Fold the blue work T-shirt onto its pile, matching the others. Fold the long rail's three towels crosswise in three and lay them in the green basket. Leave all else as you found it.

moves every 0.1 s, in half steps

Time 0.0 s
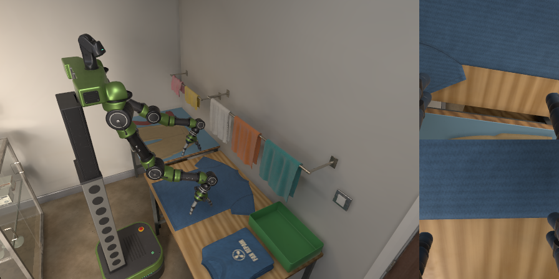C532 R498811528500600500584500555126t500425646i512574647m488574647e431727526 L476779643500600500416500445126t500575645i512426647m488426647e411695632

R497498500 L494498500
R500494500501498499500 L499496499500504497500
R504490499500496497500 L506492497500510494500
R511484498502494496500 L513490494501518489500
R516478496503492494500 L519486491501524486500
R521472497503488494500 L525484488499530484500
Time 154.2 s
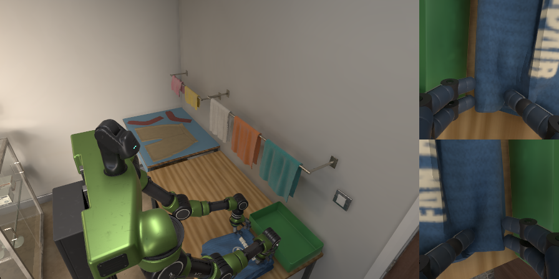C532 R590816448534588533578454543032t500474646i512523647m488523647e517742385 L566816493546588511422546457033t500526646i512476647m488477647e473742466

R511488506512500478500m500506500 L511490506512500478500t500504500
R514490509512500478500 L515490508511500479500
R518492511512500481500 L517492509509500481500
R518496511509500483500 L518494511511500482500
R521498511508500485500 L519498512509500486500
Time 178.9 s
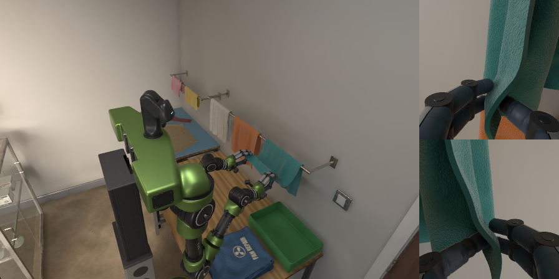C532 R590701484575470559473405485000t500494640i512508644m488509644e496755399 L565701529590469532527595515000t500507646i512496646m488494648e443755494

R497446500e501448501 L499448499e501448501
R497446500e503448503 L499446499e503448500
R497448500e500448500 L499448499e500448500
R499448499e500448500 L499448499e500448500
R499448499e500448500 L497446500e500448500
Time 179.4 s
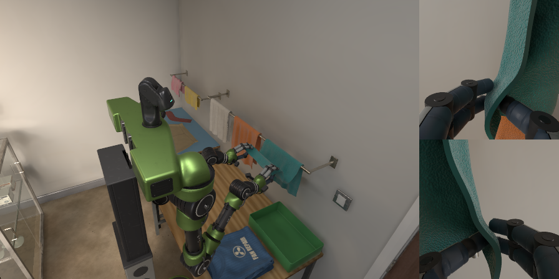C532 R590689484575470559473405485000t500494640i512508644m488509644e497744399 L565689529590469532527595515000t500507646i512496646m488494648e443744494

R499448499e500448500 L496448498e500448500
R497448500e500448500 L496448498e500448500
R496448498e500448500 L497450497e500448500
R496456498e496448496 L499454499e496448498
R497466497e495454494 L499466499e493454498
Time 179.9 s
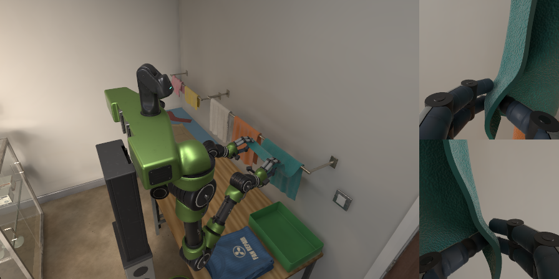C532 R590680484575470559473405485000t500494640i512508644m488509644e496733399 L565680529590469532527595515000t500507646i512496646m488494648e443733494

hold
hold
hold
hold
hold
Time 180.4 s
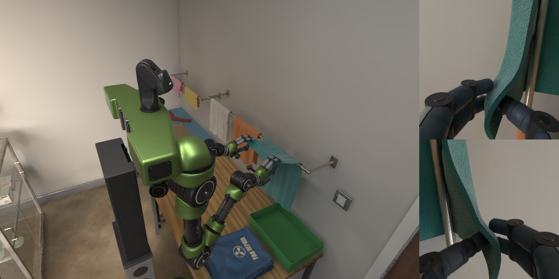C532 R590678484575470559473405485000t500494640i512508644m488509644e496729398 L565678529590469532527595515000t500507646i512496646m488494648e442729494

hold
hold
hold
hold
hold
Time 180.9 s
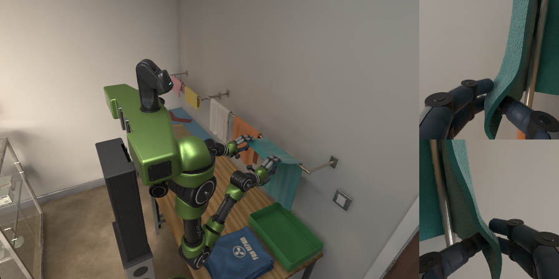C532 R590678484575470559473405485000t500494640i512508644m488509644e496729398 L565678529590469532527595515000t500507646i512496646m488494648e442729494

hold
hold
hold
hold
hold
hold
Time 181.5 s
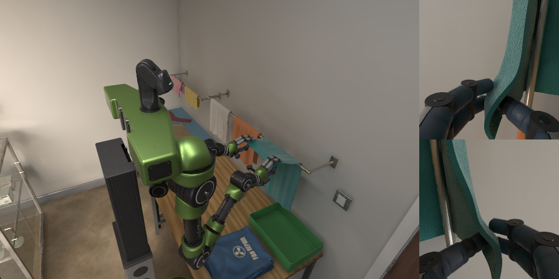C532 R590678484575470559473405485000t500494640i512508644m488509644e496729398 L565678529590469532527595515000t500507646i512496646m488494648e442729494

hold
hold
hold
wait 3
R500484500 L500484500
R501470501501500499500 L501470501501500499500
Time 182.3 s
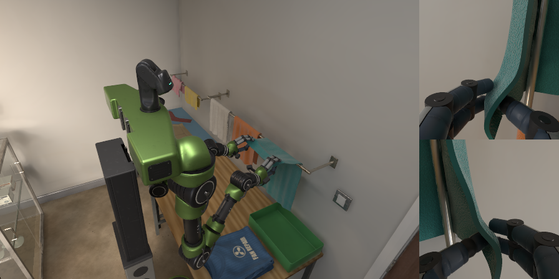C532 R590677484575470559473405485000t500494640i512508644m488509644e496729398 L565677529590469532527595515000t500507646i512496646m488494648e442729494

R504454504503500497500 L503454503503500497500
R507444505503500497500 L506442503503500494500
R507430505503500494500 L507430505503500494500
R507420505503500494500 L507418505503500494500
R506410503505500493500 L507410505505500493500
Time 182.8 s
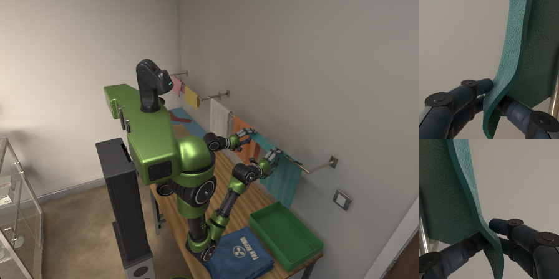C532 R592665485574467559471406483000t500494640i512508644m488509644e503729406 L566665530589466531530594517000t500507646i512496646m488494648e452729496

R506404503505500493500 L506404503505500493500
R504400502503500492500 L504402502505500493500
R503400503503500492500 L501400501505500493500
R501400501503500492500 L500400500505500493500
R499400499506500492500 L497398500505500490500
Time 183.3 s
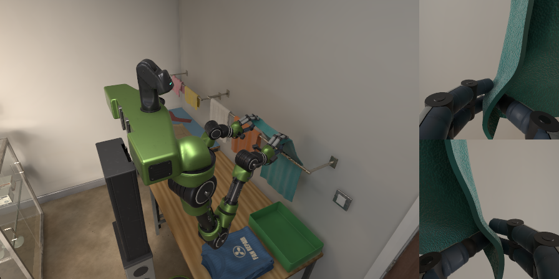C532 R593645486572461558466408481000t500494640i512508644m488509644e516724419 L568645531587461530534592519000t500507646i512496646m488494648e470724500

R497398497506500492500 L497398500505500490500
R494398497506500492500 L496400498505500490500
R494400497505500490500 L496400498505500490500
R494400497505500490500 L494400497505500490500
R494400497505500490500 L494400497506500492500
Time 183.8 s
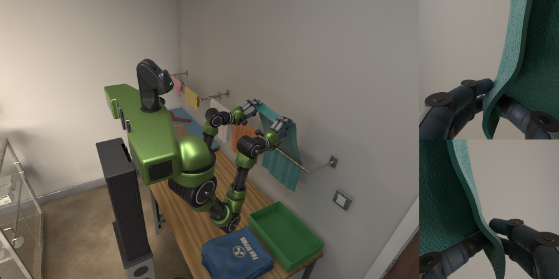C532 R593624486569455556460411478000t500494640i512509644m488509644e529715432 L568624531584454529540589522000t500507646i512496646m488494648e489716505

R494400497506500492500 L493400495506500492500
R494400497506500492500 L493400495505500490500
R493400495505500490500 L493400495505500490500
R489400494505500490500 L492400494505500490500
R488400492505500490500i500479489 L488400492506500492500
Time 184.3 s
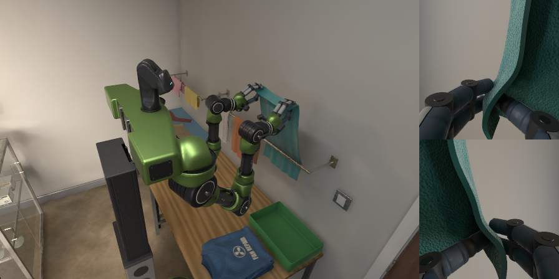C532 R592605486566449555455414475000t500494640i512508644m488509644e541702444 L567605531582449527545586525000t500507646i512496646m488494648e506702509

R483400491506500492500 L482400489506500492500
R478402488505500493500 L478402488505500490500
R472406485505500493500 L474406486503500492500
R470414482505500493500 L471412483503500492500
R470424482505500493500 L470422482505500493500
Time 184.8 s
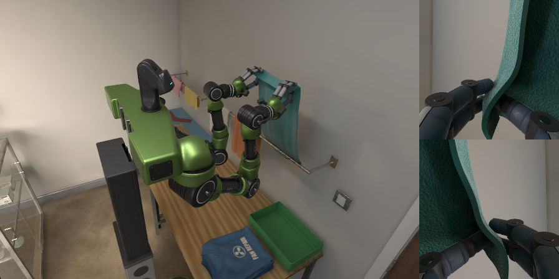C532 R588583483563443553450418472000t500494640i512508644m488509644e549685455 L563583529578443525551582528000t500507646i512496646m488494648e519686511

R471434483505500493500 L471434483505500493500
R474444486503500494500 L472446485503500494500
R478456488503500494500 L478456488502500496500
R485472492 L483472491
R490486495 L490486495
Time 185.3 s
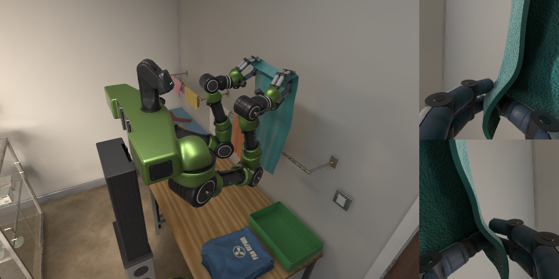C532 R584572481561439551447421470000t500494640i512508644m488509644e551675460 L558572526576440524553579530000t500507646i512496646m488494648e525675511

L494494497501500499500
hold
hold
hold
hold
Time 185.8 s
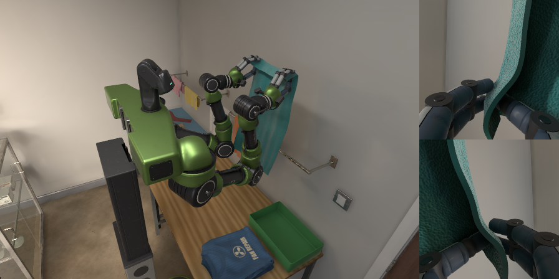C532 R583571481561439551446421470000t500494640i512508644m488509644e551675460 L558571526576439524554579530000t500507646i512497646m488494648e525675511

hold
R494498497 L494498497
hold
hold
hold
